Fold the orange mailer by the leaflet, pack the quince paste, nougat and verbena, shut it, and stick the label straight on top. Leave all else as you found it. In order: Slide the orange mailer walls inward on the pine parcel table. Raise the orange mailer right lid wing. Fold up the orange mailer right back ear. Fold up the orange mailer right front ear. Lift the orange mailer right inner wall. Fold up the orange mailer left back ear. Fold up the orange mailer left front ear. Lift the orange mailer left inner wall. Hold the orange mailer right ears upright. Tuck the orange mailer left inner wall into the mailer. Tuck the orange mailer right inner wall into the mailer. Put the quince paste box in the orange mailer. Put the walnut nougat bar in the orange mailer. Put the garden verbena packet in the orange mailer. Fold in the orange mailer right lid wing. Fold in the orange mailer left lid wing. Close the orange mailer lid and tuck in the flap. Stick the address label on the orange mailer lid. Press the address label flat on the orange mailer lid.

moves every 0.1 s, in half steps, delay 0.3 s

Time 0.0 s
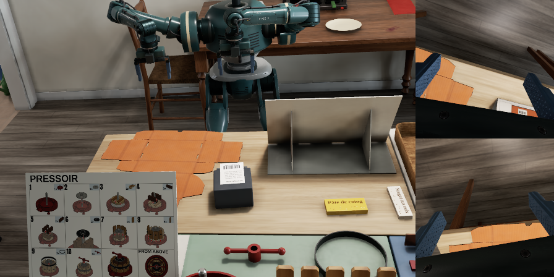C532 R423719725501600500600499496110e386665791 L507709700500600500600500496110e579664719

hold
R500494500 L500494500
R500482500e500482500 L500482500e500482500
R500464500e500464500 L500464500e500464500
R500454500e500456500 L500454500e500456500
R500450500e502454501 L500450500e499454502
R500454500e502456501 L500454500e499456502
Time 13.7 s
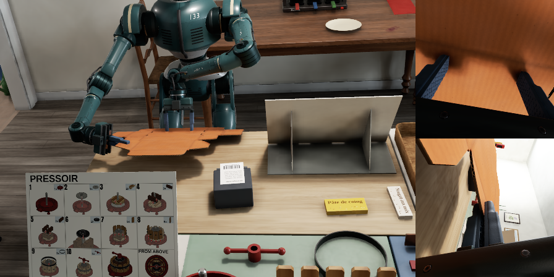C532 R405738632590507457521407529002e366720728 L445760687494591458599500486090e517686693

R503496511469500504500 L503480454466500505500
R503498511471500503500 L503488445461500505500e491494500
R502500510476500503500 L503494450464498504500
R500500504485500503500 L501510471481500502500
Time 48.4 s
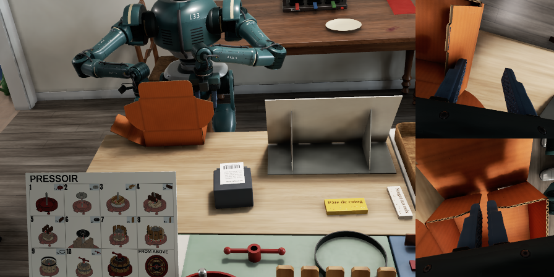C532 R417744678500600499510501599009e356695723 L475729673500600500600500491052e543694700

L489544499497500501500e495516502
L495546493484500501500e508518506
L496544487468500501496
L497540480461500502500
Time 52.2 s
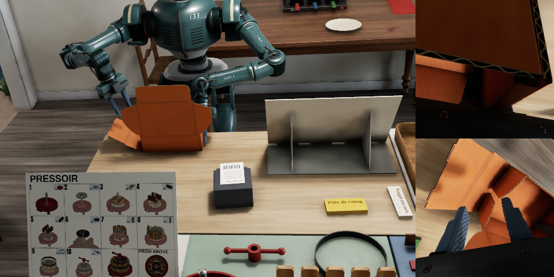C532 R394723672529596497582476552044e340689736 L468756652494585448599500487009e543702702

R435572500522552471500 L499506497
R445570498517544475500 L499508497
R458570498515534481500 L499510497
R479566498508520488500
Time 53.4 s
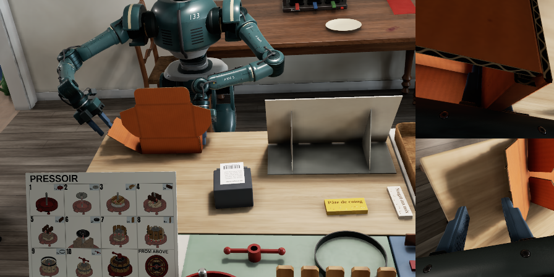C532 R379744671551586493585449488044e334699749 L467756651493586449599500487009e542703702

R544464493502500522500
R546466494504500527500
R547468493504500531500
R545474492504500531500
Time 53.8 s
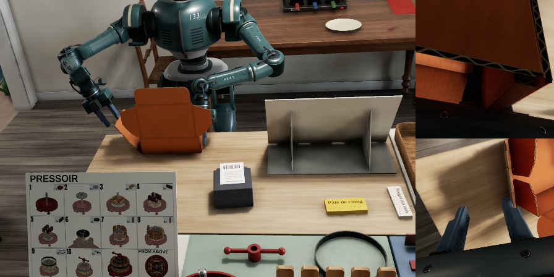C532 R389734670537593495592462488044e338694740 L467756651494586449599500487009e542703702

R540482492503500529500
R525492495502500517500
hold
hold
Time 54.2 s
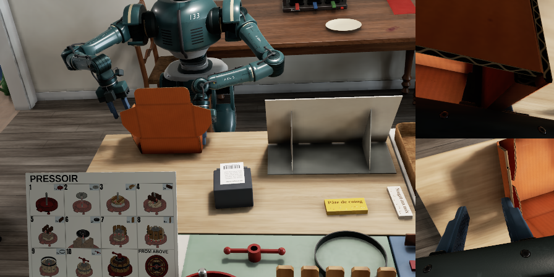C532 R399728668515599498598485487044e347688729 L467756651494586449599500487009e542703702

hold
hold
hold
R499502497
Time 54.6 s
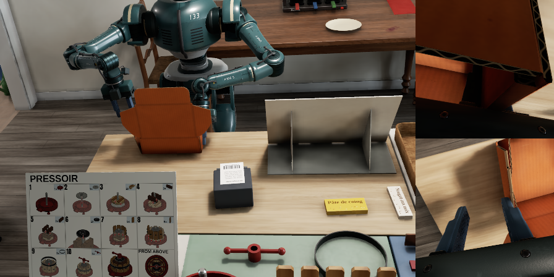C532 R400727668513599498598487487044e348688728 L467756651494586449599500487009e542703702

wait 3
R518498496502500514500
R535496493503500524503e542478463
R542502493503500520503
R538512493
R534520495
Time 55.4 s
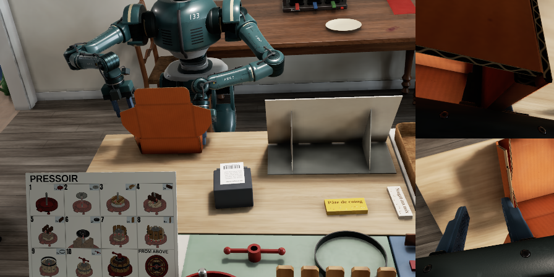C532 R403727668506600499599494487044e353686724 L467756651494586449599500487009e542703702

R532526494500500500509
R530534495
R525538495
R515542497
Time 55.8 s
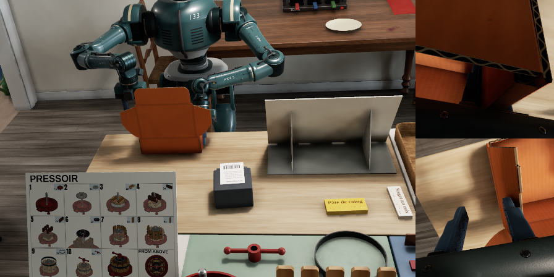C532 R410729667500600500599500487047e358686720 L467756651494586449599500487009e542703702

R508544497497500501500
R504546493485500503500
R500544487469500507496
R498540481461500505500
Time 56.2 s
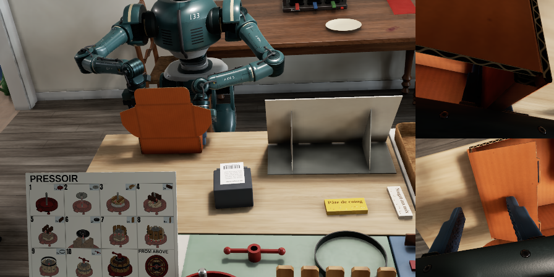C532 R416737666500600499599499487056e361691718 L467756651494586449599500488009e542703702

R496538478459500506495e476514519
R495540475461502507500
R494538472461502505494
R496536473466500505500
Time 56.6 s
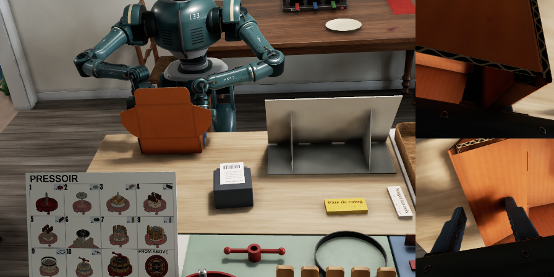C532 R416745663497597476599500488048e357695722 L467756651494586449599500488009e542703702

R496534478475500505460
R496520487486500502460
R494506495496500500467
R488502498
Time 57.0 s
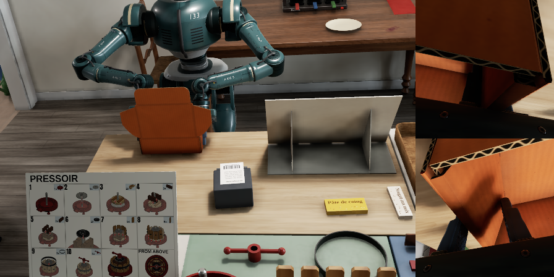C532 R416753658494587451599500487037e355700725 L467756651494586449599500488009e542703702

R489502499
R498502499
R496502498501502503497
R496510498
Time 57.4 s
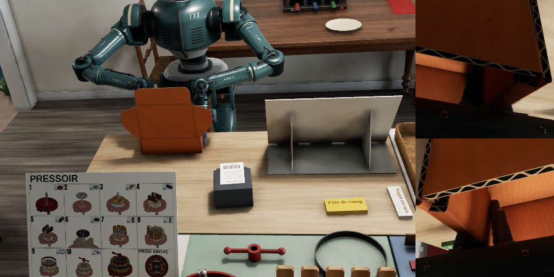C532 R414754657494585447599499488009e354700726 L468756651494586449599499488009e542703702

R496522498
R496534498
R496544500502502501508
R496542500
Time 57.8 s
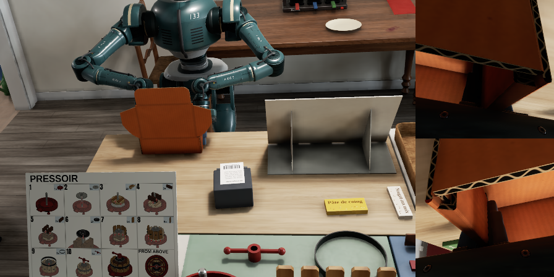C532 R414754657494585447599500488009e354700726 L468756651494586449599500488009e542703702

hold
hold
hold
hold
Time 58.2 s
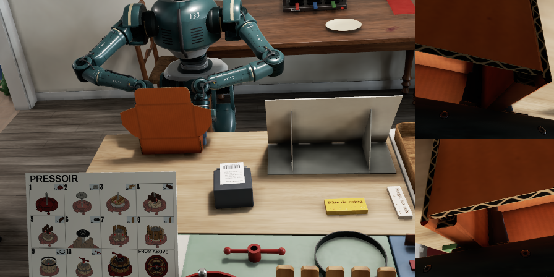C532 R414756657494585448599500488010e354701726 L468756651494586449599500488009e542703702

hold
R495524497497500501520 L498510499496502500521
R495518497 L498506499
R496514498 L498504499
R496508498 L498502499497500501500
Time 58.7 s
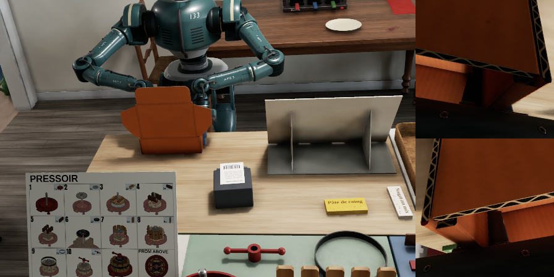C532 R414756657494585448599500488009e354701726 L468756651494586449599500488009e542703702

R496502498 L500500500
R497494501e496488498 L499494502
R500464513502500501500e492476498 L501468512503498499500
R504432527507498499500e487466500 L505438525507498499500
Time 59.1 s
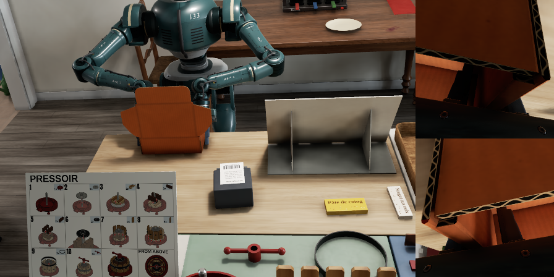C532 R414756657494585448599500488030e354701726 L467756651493585448599500487030e543703702

R505416539513496498500 L508424536510498498500e513456493
R500416547519496498500 L512420542514496498500
R490420558524500497500 L514416550522498498500
R480432569527504496500 L519418555526500498500
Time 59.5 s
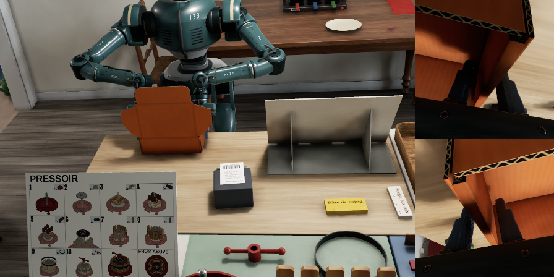C532 R414748660494587450599500488030e352696726 L468749654494587450599500488030e544699702

R460462581525512495500 L515448537517500498500
R445494593523518494500
R438512598523520494500 L499500502503500499500
R438514598523522494500
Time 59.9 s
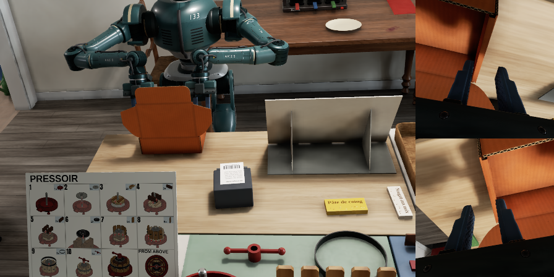C532 R411729675496594467599499487030e345687730 L472729665496593464599500490030e547689701

R438514598523522494500e445490580
R438514598523520494500
R438514598523522494500
R440514593521520495500
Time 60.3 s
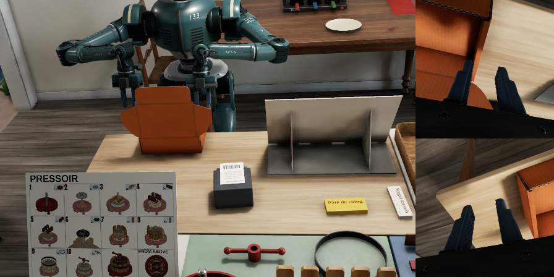C532 R397731696497599484596498471030e333687746 L472728666497594466599500490030e546689701

R463508558513512496500
R489502521
hold
hold
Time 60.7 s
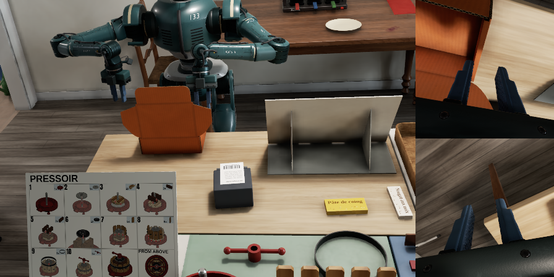C532 R385734714499600497591500459030e326685762 L472728666497594466599500490030e546689701

hold
hold
hold
R497500501
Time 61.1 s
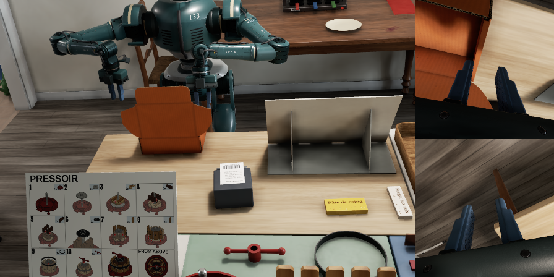C532 R384734717500600500590500457030e325685765 L472728666497594466599500490030e546689701

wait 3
R500498500 L500496500
R500486500e501484498 L500484500e500482500
R500470500e501468498 L500470500e500466500
R500458500e501462498 L500458500e500460500
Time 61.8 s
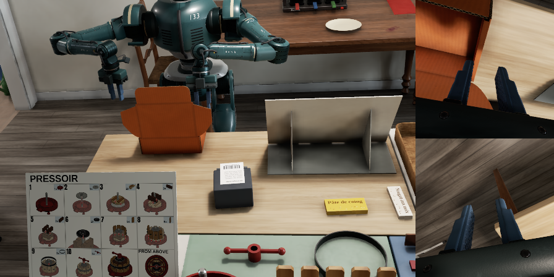C532 R383734717500600500590500457030e325685765 L472728666497594466599500490030e546689700

R500454500e501462498 L500454500e500460500
R500456500e501460498 L500456500e500458500
R500460500e501460498 L500462500e500460500
R500464500e500462500 L500464500e500464500
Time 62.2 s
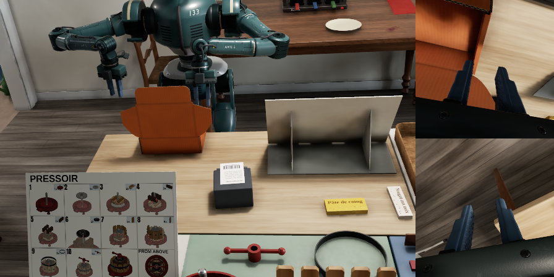C532 R383728717500600500590500457030e325679765 L472722666497594466599500490030e546683700

R500466500e500464500 L500464500e500464500
R500466500e500464500 L500464500e500464500
R500464500e500464500 L500464500e500464500
R500464500e500464500 L500466500e500466500
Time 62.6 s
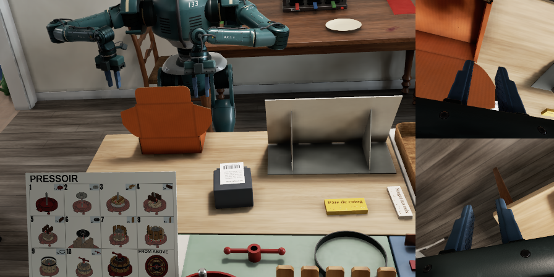C532 R383718717500600500590500457030e325670765 L472713666497594466599500490030e546674700

R500474500e500468500 L500474500e502470501
R500488500e500478500 Le499478502
hold
hold
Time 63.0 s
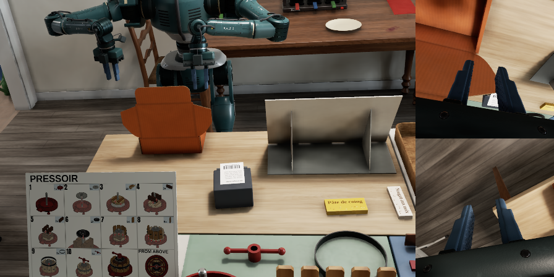C532 R383709717500600500590500457030e325661765 L472704666497594466599500490030e546665700

hold
hold
hold
B500501499
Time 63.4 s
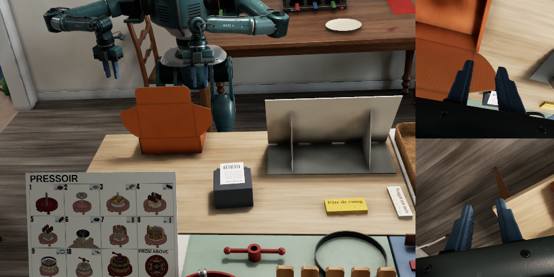C532 R383709717500600500590500457030e325660765 L472703666497594466599500490030e546664701

B499503497
B499506495
B499508493
B498510491
B498512489
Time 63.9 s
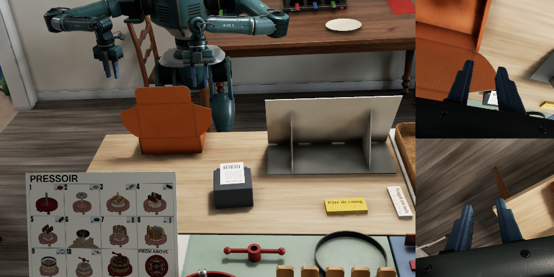C532 R383709717500600500590500457030e326660766 L472703666497594466599500489030e547664700

B498515486
B497517484
B496519482
B496521481
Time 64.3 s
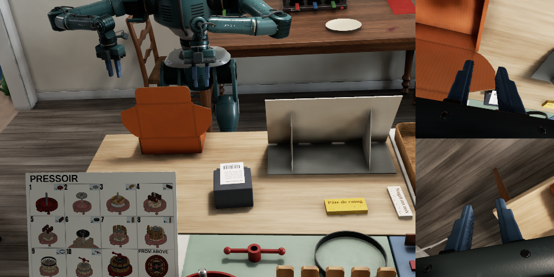C532 R386709720500600500589500454030e331660771 L473703666496594466599500486030e549663697

B497523479
B497524477
B496526476
B495528474
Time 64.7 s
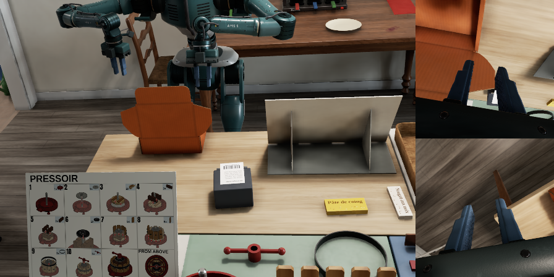C532 R392709725500600500586500449030e339660779 L475703665494594466598500480030e553663692

B495530473
B495531471
B495533469
B495534468
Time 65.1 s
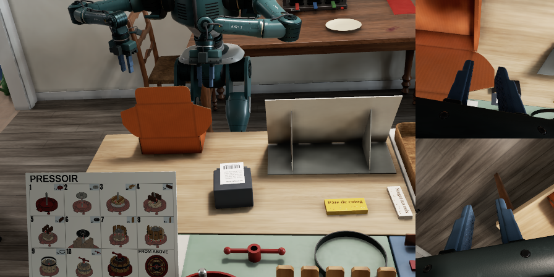C532 R399709730500600500582500442030e351660788 L477703664491594467596500473030e557663685

B495535468
B495536467
B494537466
B494538465
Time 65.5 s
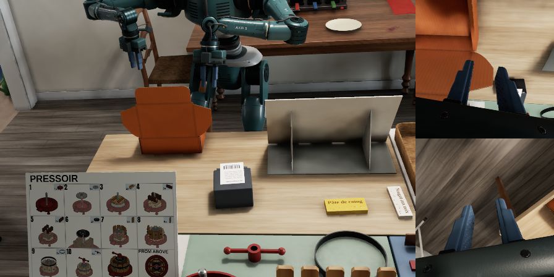C532 R407709735500600500577500436030e363660796 L480703663488594468594500465030e561663678

B494538464
B494539464
R500500500 B494539464
B495540463
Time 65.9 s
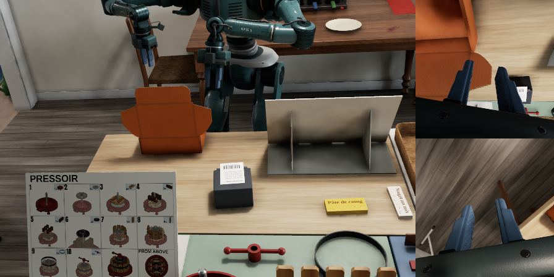C532 R420709742500600500568500427030e386660809 L483703662485594469589500454030e566663665

B495539463
B494539464
B494539464
B494540464
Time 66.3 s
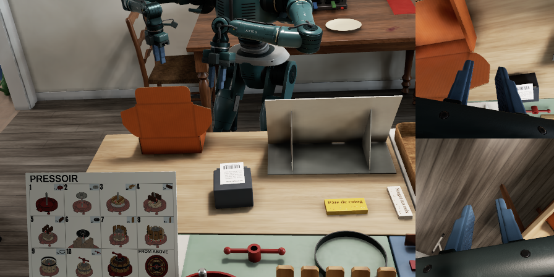C532 R431709746500600500561500420030e401660815 L486703660481594471584500445030e568663657

B494539464
B494538464
B495537465
B495536467
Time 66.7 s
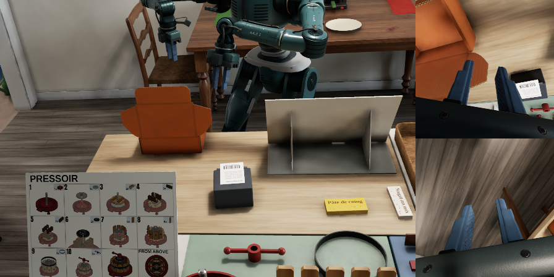C532 R444709749500600500551500414030e422660821 L489703657478594473577500436030e570663645

B494535468
B494534469
B495533469
B496532470
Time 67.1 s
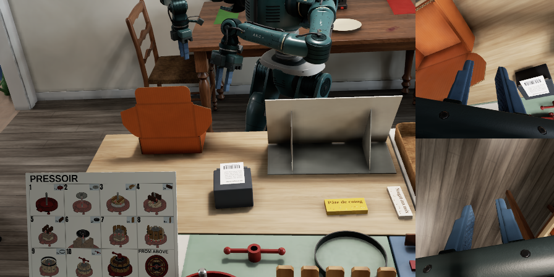C532 R456709751500600500542500409030e442660825 L491703655476594476570500428030e571663634

B496531472
B495529474
B495527475
B496525476
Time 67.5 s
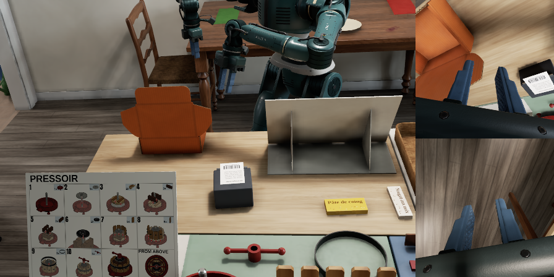C532 R469709751500600500532500405030e465660826 L493703652473594479562500421030e570663621

B497523478
B497521480
B496519482
B497517484
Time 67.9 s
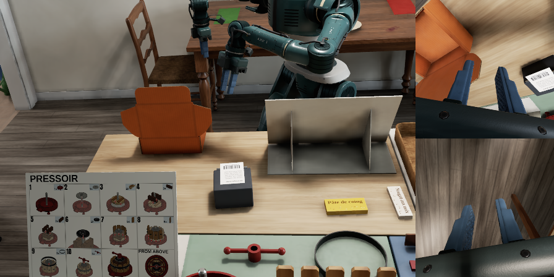C532 R477709751500600500525500403030e476660826 L495703650472594481556500417030e569663616

B498515486
B498513488
B498511490
B498508493
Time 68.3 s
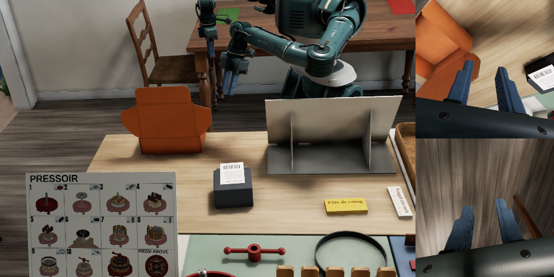C532 R484709750500600500519500402030e489660825 L496703648471594482551500414030e567663609

B499506495
B499504497
hold
hold
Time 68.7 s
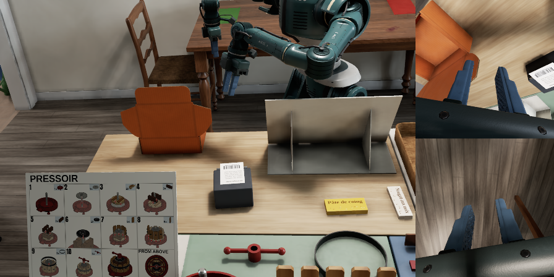C532 R487709750500600500517500401030e493660825 L496703648470594483549500413030e567663607

hold
hold
hold
L504488453499504502540
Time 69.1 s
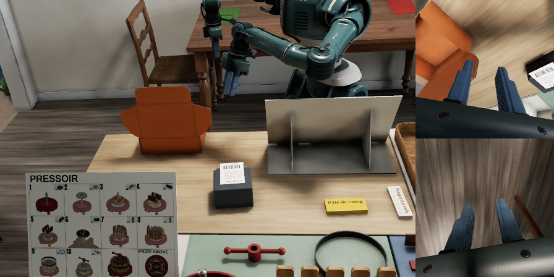C532 R488709749500600500516500401030e494660824 L496703647470594483548500412030e567663606

L509476408501510503540
L517474389503512504540
L522478392501512503540
L527484395501510503540
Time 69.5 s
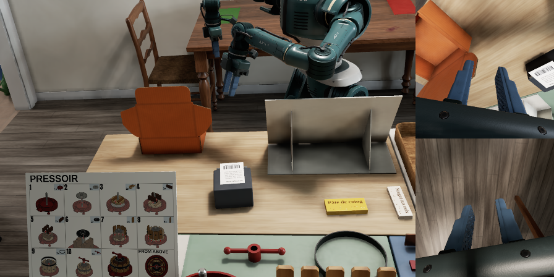C532 R488709750500600500516500401030e494660825 L497701640469594484546500411030e574662602

L535490399501510503540
L544496397500512504540e584488485
L550500400498512504533
L554506404499512502500
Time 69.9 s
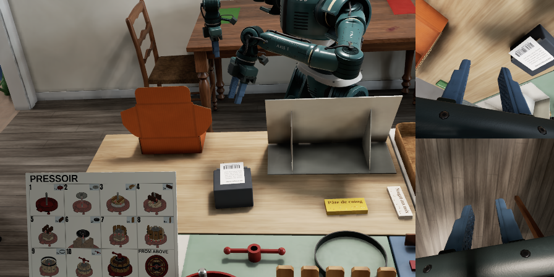C532 R488709749500600500516500401030e494660825 L502697617466593488538502408047e592661596

L560512410501512503500
L566518412500512504500
L568522416498512504500
L571528420499510502500
